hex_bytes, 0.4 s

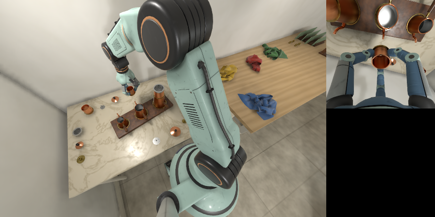R -198 510 436, 0 100 0, -96 0 -27, 35, tips 0 -25 145, 22 13 146, -22 13 146. Base. Camera 701, 0 86 51, 100 0 0

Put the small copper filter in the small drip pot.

B5BAF887A800800800DC18008277E67DA7E77DA8267F37DA800800800
